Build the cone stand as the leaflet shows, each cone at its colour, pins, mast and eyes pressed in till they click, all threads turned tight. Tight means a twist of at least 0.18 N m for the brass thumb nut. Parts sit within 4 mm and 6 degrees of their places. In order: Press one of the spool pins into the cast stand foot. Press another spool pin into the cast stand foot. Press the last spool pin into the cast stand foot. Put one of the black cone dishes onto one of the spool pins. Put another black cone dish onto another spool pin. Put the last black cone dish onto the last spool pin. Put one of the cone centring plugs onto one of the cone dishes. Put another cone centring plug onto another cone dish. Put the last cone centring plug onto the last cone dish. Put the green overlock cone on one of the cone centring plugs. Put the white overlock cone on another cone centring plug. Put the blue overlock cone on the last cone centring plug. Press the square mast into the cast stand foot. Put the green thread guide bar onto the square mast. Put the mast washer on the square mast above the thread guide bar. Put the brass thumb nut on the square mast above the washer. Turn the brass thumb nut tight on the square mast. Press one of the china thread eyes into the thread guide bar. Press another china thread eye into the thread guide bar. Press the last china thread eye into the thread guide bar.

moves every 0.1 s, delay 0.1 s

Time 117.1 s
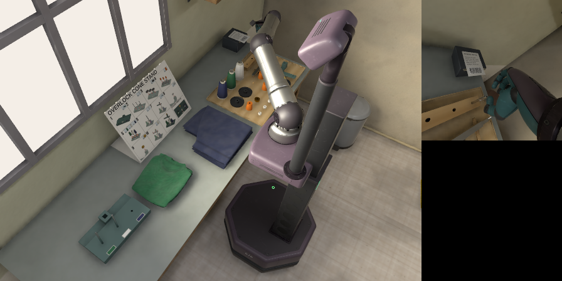C553 R571809672499600506478494597011t518529607i518565608m506543574r490540566l479540559e557740560

R500499498
R500499497
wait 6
R501505498
R502512498501501500500
R503521497
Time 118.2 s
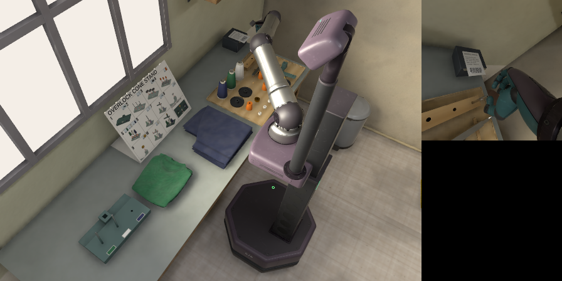C553 R571810672499600506478494597011t518529607i518565608m506543574r490540566l479540559e556740560

R502525498
R501523498
R500517499
R500509498
hold
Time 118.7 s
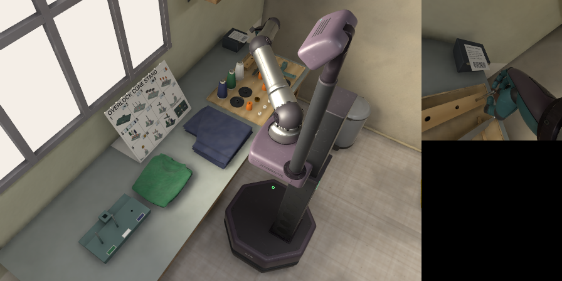C553 R572820671499600507479493597011t518529607i518565608m506543574r490540566l479540559e556743561

hold
hold
Rt500505500i500495500
R501499499
Ri500495500
Rt500502500i501495500
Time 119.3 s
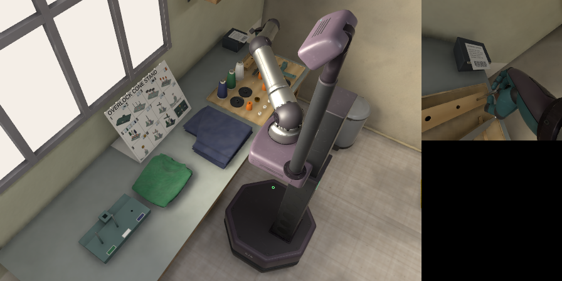C553 R572820671499600507479493597005t518533607i518561608m506543574r490540566l479540559e556744561

R501499499i501495500
Rt500502500i501495500
Rt500503500i500495500
Rt500503500i500495500
Rt500500499i500498499
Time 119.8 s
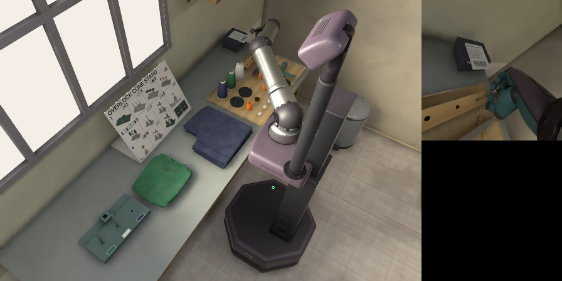C553 R572820671499600507479493597000t517535607i519555609m506543574r490540566l479540559e557744561

Rt501503497i501496497m500500498r500501498l500500498
Rt501506495i501494495m500500497r500500497
Rt501506496m500500497l500500497
R500497499t500507497i501493497m500500497r500500497
R500491499m500500497r500500497l501500498
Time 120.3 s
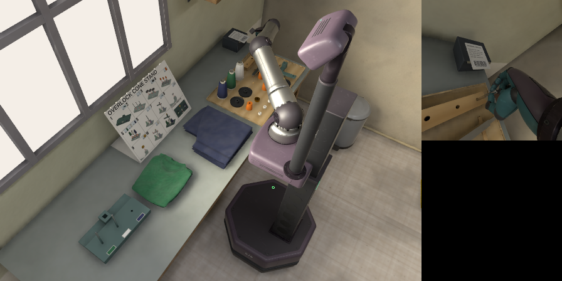C553 R572820671499600507479493597000t518535606i519554608m506544570r491540562l479540556e557744561

R500482499m500500497l501501498
R500469498500499500500m500500497r500500497l500501498
R500459496
R496450490500497500500m500500497r499501497l500500498
R491446482500496500500e492462483
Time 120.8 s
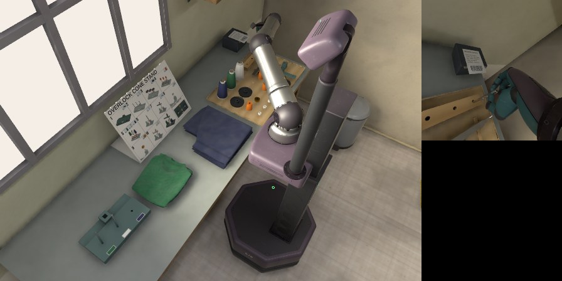C553 R572805670499600507477493597000t517535606i519553608m506544566r490541558l479541553e556737559

R483447470500495500500t501507497m500500497l500501498
R478453459500494500500
R472462451500494500500m500501498r500501499l500501498
R470470446499493500500
R468478443499493500500
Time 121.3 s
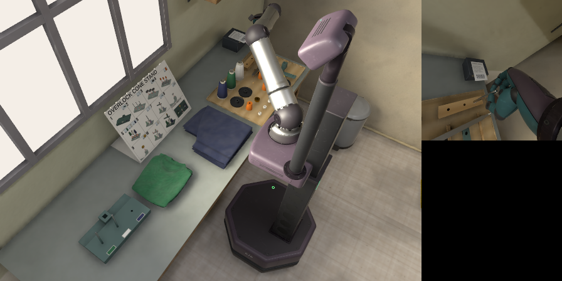C553 R561788652498600507468492595000t517535606i519554608m506545563r490542556l478542551e547717545

R467484441499492500500r500502499
R466489440500492500500
R466492439499491500500e493464451
R466495439499491500500e497466452
R466497440499491500500e501469453
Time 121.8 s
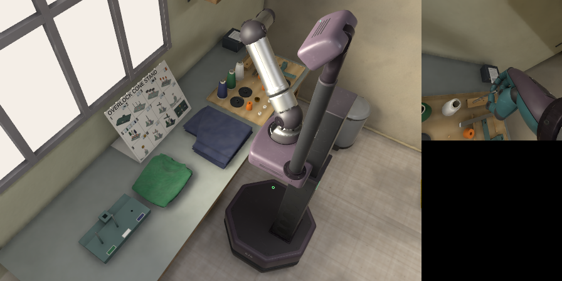C553 R546784627497600507457492590000t517535606i519554608m506545563r490543556l478542550e542700524

R466499440499491499500
R466500440499490499500
R466501440500490500500
R466501440500490500500
R466501440499490500500
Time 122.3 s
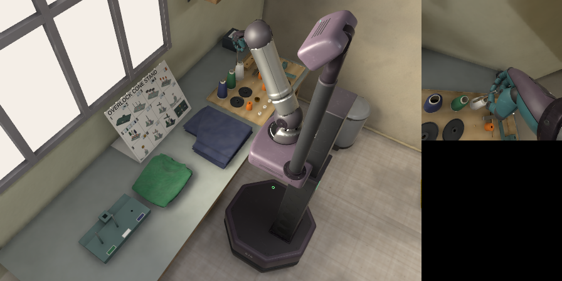C553 R531784601496600507445492583000t517535606i519554608m506545563r490543556l478542550e545689504

R466501441499489500500
R466502441499489500500
R466502441500489500500
R467502441500489500500
R467501441500489500500
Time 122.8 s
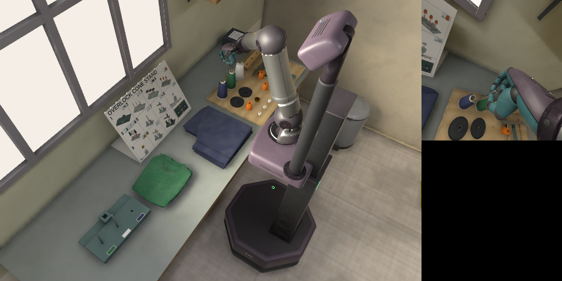C553 R518785578496600506433493574000t517535606i519554608m506545563r490543556l478542550e555682488

R467501441499489500500
R467501441499489500500
R467501441499489500500
R467501441500488500500
R466501441500488500500
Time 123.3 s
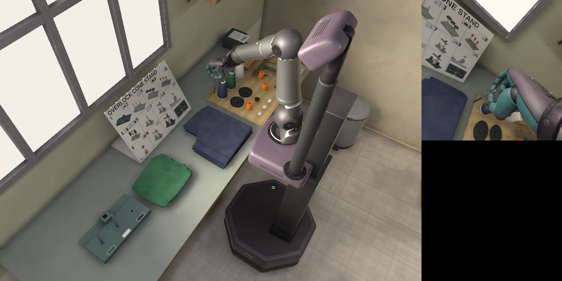C553 R503785553495600505422493562000t517535606i519554608m506545563r490543556l478542550e566678480

R466502441499488501500
R466501441499489501500
R467501441499489500500
R467501441500489500500
R467501441500489500500
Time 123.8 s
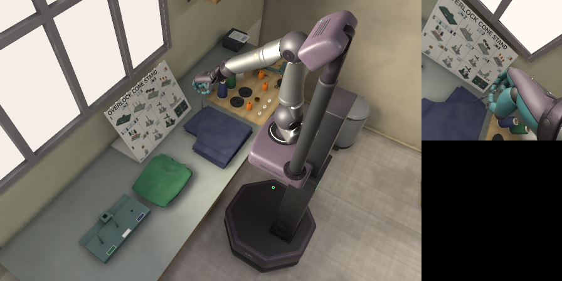C553 R488786527495600504413493548000t517535606i519554608m506545563r490543556l478542550e569678475

R466501441500489500500
R466501441499489500500i501493495
R467501441499488500500
R467501441499489501500
R467500442500489501500
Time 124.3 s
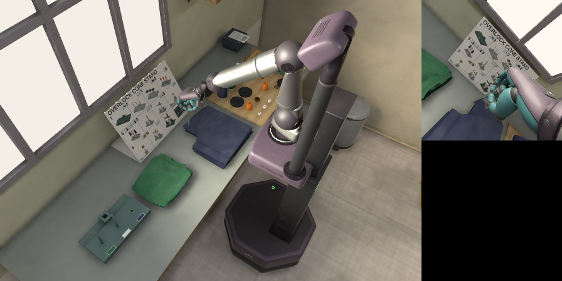C553 R471787499494600502405493531000t517535606i519554608m506545563r490543556l478542550e563680465

R467501441500489501500
R467501441500489500500
R467501441499490500500
R467501442499490500500
R467501442499490501500
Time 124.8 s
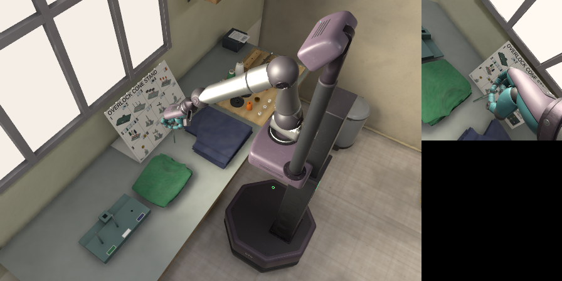C553 R456788474494600502402494516000t517535606i519554608m506545563r490543556l478542550e556686451

R467501442500490501500
R467500442500491501500
R467501441500491500500
R467501441499492500500
R467502441499492500500
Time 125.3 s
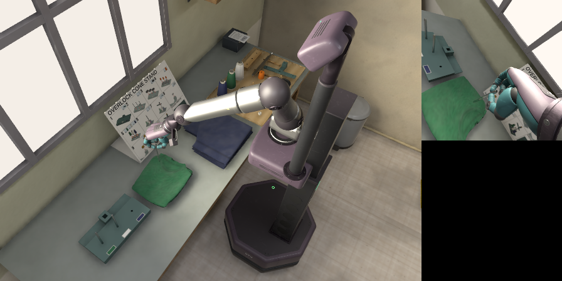C553 R443789451494600501400494504000t517535606i519554608m506545563r490543556l478542550e549696436

R467503442499492501500
R467506442500492501500e480531475
R468510443500492501500e478533478
R468516445500493500500
R470523447499494500500e477544475
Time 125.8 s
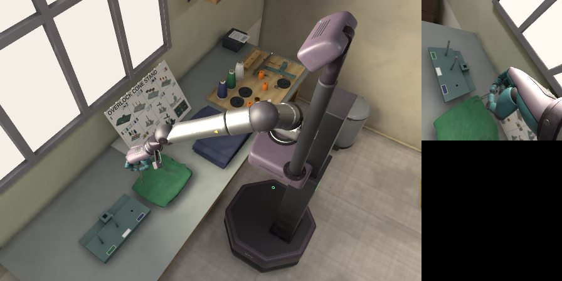C553 R428793426494600500400494492000t517535606i519554608m506545563r490543556l478542550e541709425

R474530455499495500500e477544478
R480534464499495501500
R487534477
R493530487499497501500
R498521495
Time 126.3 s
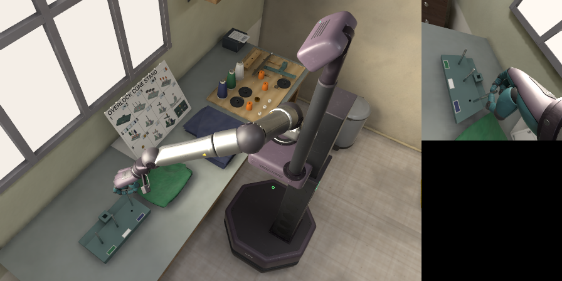C553 R419808411494600499401494486000t517535606i519554608m506545563r490543556l478542550e532724419

R500513498
R501505500
R501502500
hold
hold
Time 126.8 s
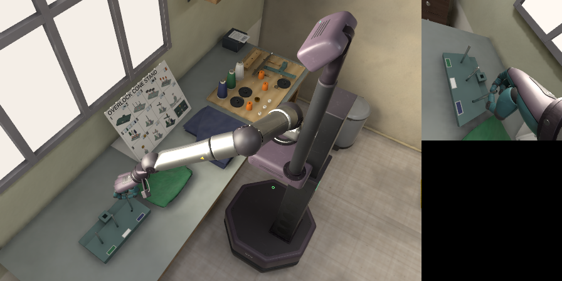C553 R419810410494600499401494485000t517535606i519553608m506545563r490543556l478542550e531726419

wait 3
R502499502
hold
R502499502
hold
R502499501
hold
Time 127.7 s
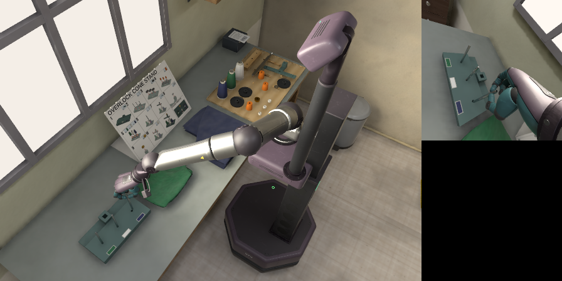C553 R420810411494600499401494485000t517535606i519554608m506545563r490543556l478542550e531726419

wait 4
R501500501501500501500
R500501501
R499503500501500502500
R499504500t502506498
R499506500500500502500
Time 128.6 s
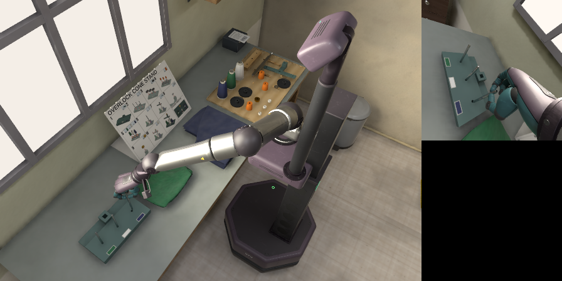C553 R419811411492600500401492485000t517535606i519553608m506545563r490543556l478542550e531727418

R500505501
R500505501
R501504501
R501505500
R501504500
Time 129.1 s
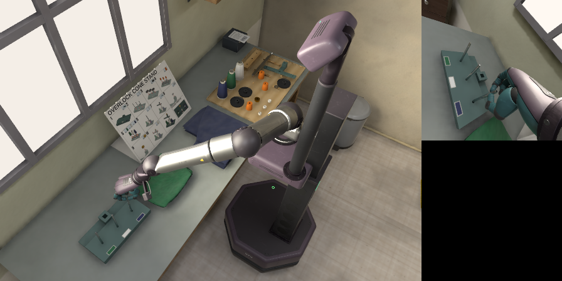C553 R418814411491600500401491485000t518535606i519553608m506545563r490543556l478542550e530728418

R501505501
R501505501
R502508501
R501499500
hold
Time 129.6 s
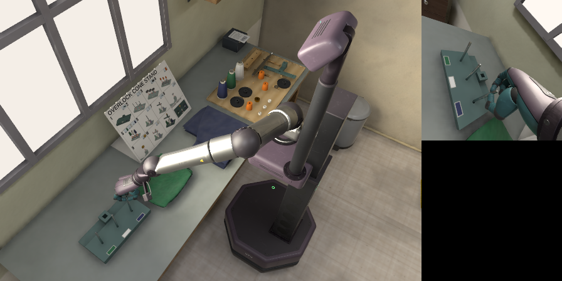C553 R418815411491600500402491485000t518535606i519553607m506545563r490543556l478542550e530728418

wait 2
R502498501
hold
R502497501
R502494501
R501491501t500507497
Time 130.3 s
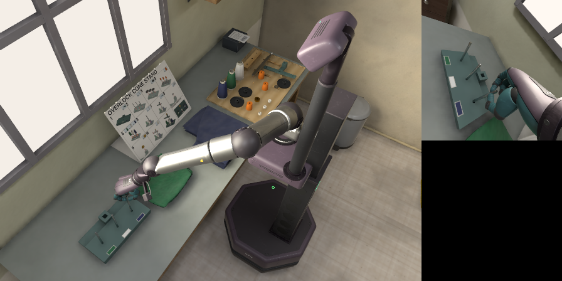C553 R418814411491600500401491485000t518535607i519553607m506545563r490543556l478542550e530728418

hold
R501495500
hold
hold
hold
hold
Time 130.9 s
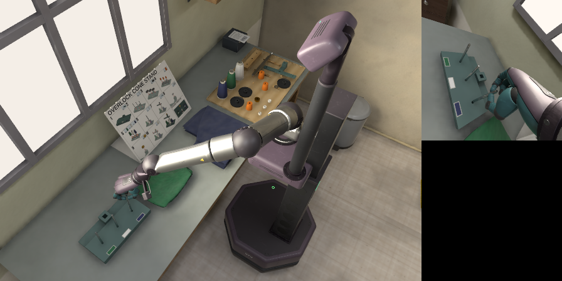C553 R418813411491600500401491485000t518535607i519553607m506545563r490543556l478542550e531727418

hold
R502499500501500500500
R502500500
R502501500502500500500
R502502500
R501503501
R501504501501500500500
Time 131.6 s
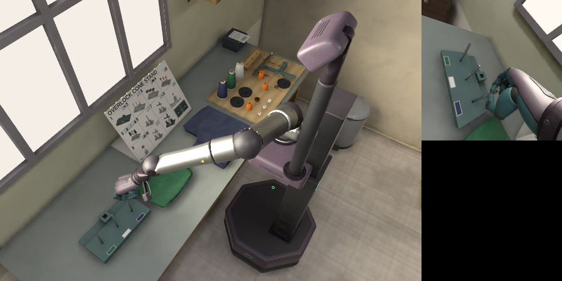C553 R419813410491600502401492485000t518535607i519553607m506545563r490543556l478542550e531729417

R501504501
R501504501
R501504500
R501505501
R502505500
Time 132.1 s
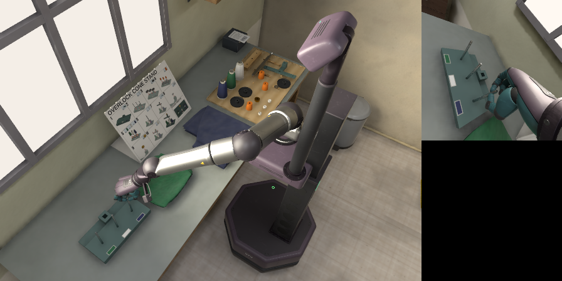C553 R419816411491600503401492485000t518535607i519553607m506545563r490543556l478542550e531730417

R502506500
R502505500
hold
R501498501
hold
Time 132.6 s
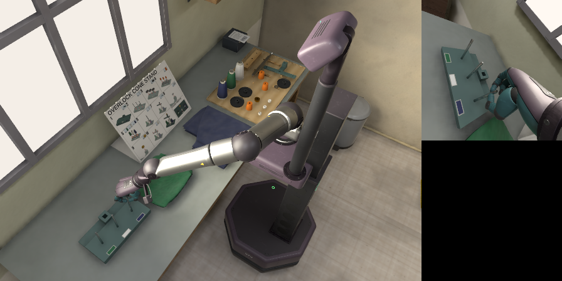C553 R419817411491600502401492485000t518535607i519553607m506545563r490543556l478542550e530731416

hold
hold
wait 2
R501499500t500511494i502490494m500500501r500500501l500500501
R501501500t502519488i504484488r500499501
R502503501499500501500t503522485i505480485
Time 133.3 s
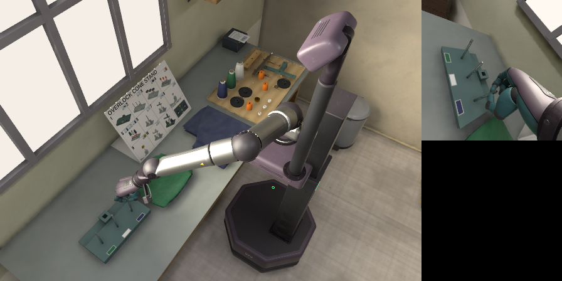C553 R418817411491600502401492485000t518535607i519553608m506545563r490543556l478542551e530731416

R502505501t502522485i504480484
R502507501t503523485r499501499
R502508500m500500499
R502508501i505479484
R502510501
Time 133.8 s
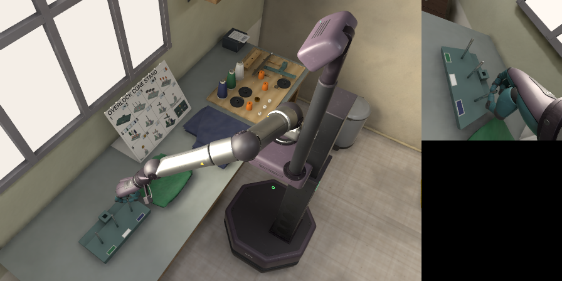C553 R419818411490600502402490485000t518536607i519554608m506545563r489543556l478542551e530731417

R502510501
R503510501
R502508501
hold
R502505501
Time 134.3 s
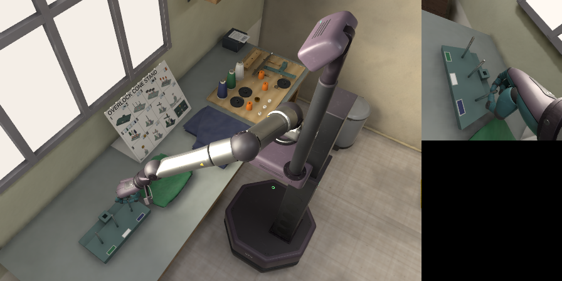C553 R419820411490600502402491485000t518536607i519554608m506545563r489543556l478542551e530731417

R502503501
R502502501
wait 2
Rt501515492i503486492
R502501500t500503499i500497499
Rt500498500i500502500
R502499501t500496500i499504500
R501495501t500493500i499509499m500500502r500499501l500499501
R501490501t500494501i499509500m500499506r500500503
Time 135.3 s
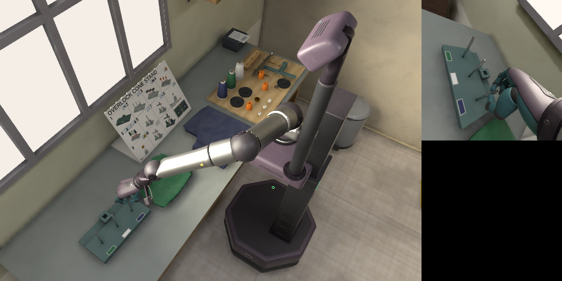C553 R419819411491600502402491485007t517530607i518560607m506544564r489543557l478541552e530731417

R501486501t500499500i499505500r500499504l501499503
R502486500m500500506l501498506
Rm500500506r501497504
R501495500r501498504l500500503
Rr500499505l501500502
